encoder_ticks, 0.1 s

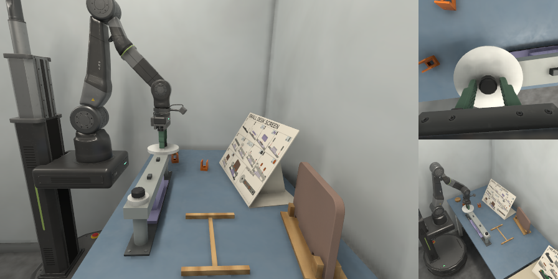R joints -2 19 117 0 44 5, 371 -54 149, 0 0 -100, -5 -100 0, 41. Torso joints 415. Base. Camera 507 -949 405, 6 97 -25, 100 -6 3
2023,2268,3378,2045,2545,2110,41,415,0,0,2048

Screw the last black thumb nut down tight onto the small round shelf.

2022,2266,3379,2045,2546,1792,41,415,0,0,2048
